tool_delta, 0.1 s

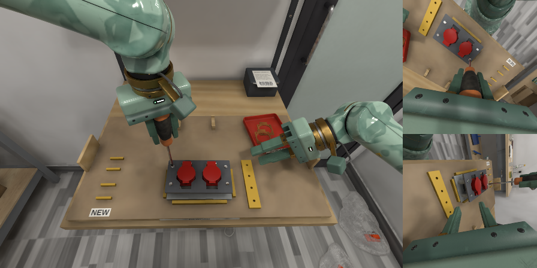R 144 381 251, -82 57 -1, -57 -82 -2, 42. L -76 292 245, 0 100 0, -90 0 -43, 30. Base. Head 0 50. Camera 500, 0 77 64, 100 0 0

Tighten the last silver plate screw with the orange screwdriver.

R500500500 L500500507500500504470 B500500500
